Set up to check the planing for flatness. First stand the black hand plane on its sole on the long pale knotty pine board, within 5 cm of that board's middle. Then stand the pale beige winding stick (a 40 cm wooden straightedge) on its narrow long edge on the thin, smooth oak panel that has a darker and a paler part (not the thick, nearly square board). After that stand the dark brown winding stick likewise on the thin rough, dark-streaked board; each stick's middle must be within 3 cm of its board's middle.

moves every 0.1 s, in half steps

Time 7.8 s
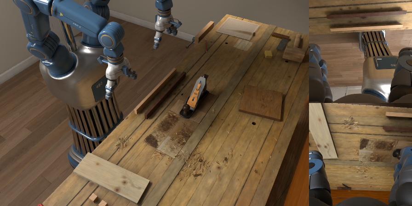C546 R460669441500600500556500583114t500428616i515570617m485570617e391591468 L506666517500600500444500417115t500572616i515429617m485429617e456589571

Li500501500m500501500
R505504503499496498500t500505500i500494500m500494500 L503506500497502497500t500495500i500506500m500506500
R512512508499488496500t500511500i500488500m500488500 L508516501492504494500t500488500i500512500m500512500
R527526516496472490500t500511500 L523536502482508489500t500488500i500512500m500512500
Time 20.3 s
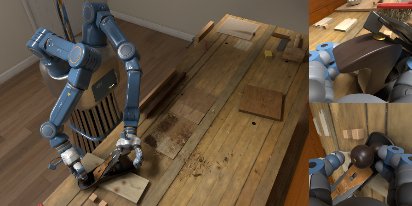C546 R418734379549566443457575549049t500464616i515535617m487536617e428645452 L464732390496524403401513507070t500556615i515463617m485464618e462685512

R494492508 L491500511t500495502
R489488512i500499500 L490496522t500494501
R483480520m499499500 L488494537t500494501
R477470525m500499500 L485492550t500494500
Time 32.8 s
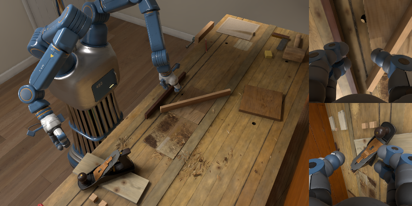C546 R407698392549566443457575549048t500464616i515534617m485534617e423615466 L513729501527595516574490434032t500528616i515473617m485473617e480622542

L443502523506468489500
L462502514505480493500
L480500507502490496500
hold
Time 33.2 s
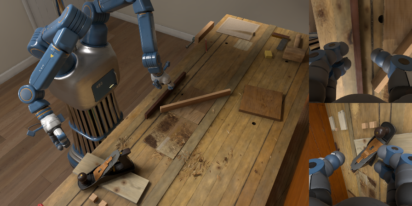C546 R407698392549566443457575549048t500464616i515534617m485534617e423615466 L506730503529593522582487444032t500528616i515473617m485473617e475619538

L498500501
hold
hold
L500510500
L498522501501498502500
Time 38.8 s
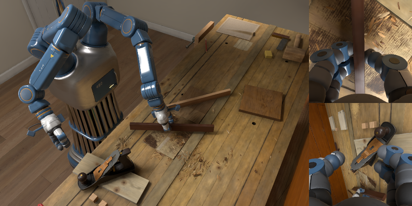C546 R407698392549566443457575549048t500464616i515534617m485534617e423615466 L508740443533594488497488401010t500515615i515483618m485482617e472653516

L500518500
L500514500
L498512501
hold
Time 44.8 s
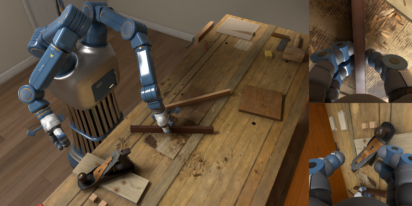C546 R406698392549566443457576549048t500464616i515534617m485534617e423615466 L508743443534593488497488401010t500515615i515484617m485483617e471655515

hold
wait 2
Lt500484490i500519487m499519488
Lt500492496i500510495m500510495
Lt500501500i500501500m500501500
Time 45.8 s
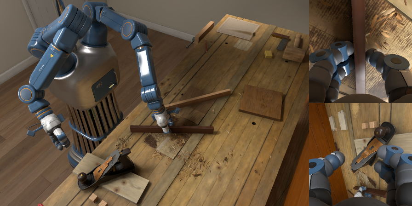C546 R407698392549566443457575549048t500464616i515534617m485534617e423615466 L508744443534593488497488401015t500518616i515482617m485480617e471656515

Lt500511499i500490499m500490499
Lt500513499i500490500m500490500
Lt500509500i500492500m500493500
Li500496501m500497501
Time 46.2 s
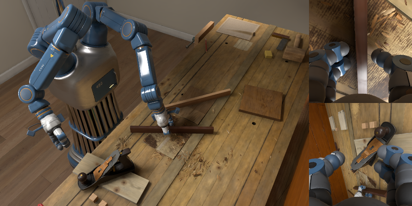C546 R407698392549566443457575549048t500464616i515534617m485534617e423615466 L507744443534593488497488401033t500528615i515474617m485473617e471656515

Lt500501501
hold
L500492500
L500482500
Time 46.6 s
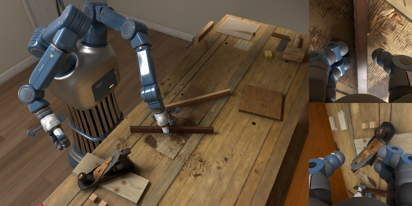C546 R407698392549566443457575549048t500464616i515534617m485534617e423615466 L508742443534593488497488401035t500529616i515472618m485472618e471655515

L500464500
L498446501
L495434507e501446510
L489430515e500434518
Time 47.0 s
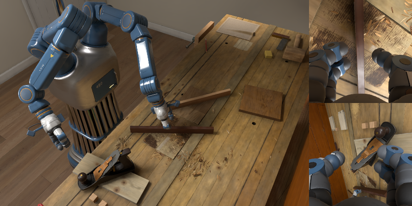C546 R407698392549566443457575549048t500464616i515534617m485534617e423615466 L507730444534593488497488401035t500529616i515472618m485472618e472647517

L480428528e502424527
L467430545
L456438562
L451450577
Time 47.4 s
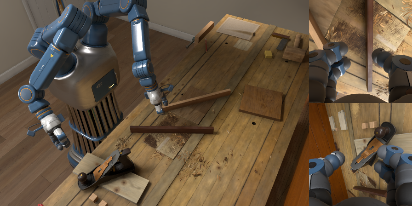C546 R407698392549566443457575549048t500464616i515534617m485534617e423615466 L499716455534593487497488401035t500529616i515472618m485472618e472628526

L452466579
L457478572
L467486553
L479490534
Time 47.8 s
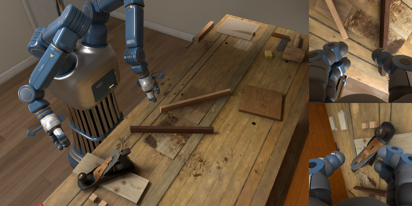C546 R406698392550566443457576549048t500464616i515534617m485534617e423615466 L491711469534593487497488401035t500529616i515472618m485472618e470614536

L489496518
hold
L498500501
hold
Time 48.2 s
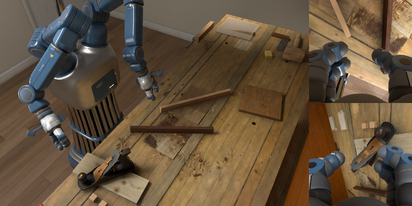C546 R407698392549566443457575549048t500464616i515534617m485534617e423615466 L490711470534593488497488401035t500529616i515472618m485472618e469612537

hold
hold
hold
hold
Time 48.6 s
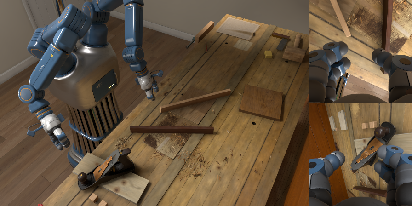C546 R406698392549566443457575549048t500464616i515534617m485534617e423615466 L490711470534593488497488401035t500529616i515472618m485472618e469612537

hold
hold
hold
hold
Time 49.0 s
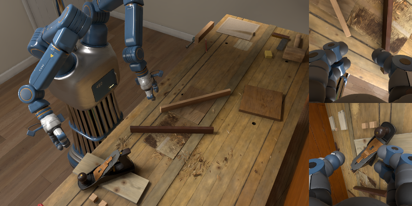C546 R406698392549566443457575549048t500464616i515534617m485534617e423615466 L490711470534593488497488401035t500529616i515472618m485472618e469612537

done
